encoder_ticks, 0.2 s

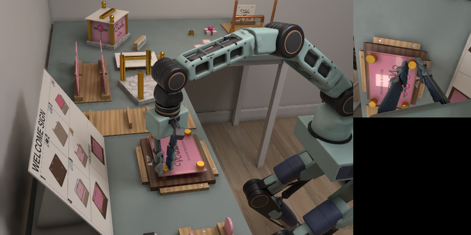R joints -4 48 19 55 -14 80 85, 650 141 69, 0 0 -100, 91 41 0, 23. Torso joints 187. Base. Camera 823 893 761, -21 -80 -57, -97 21 6
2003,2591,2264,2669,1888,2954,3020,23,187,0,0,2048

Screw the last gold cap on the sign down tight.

1981,2583,2215,2673,1920,2952,3350,13,187,0,0,2048
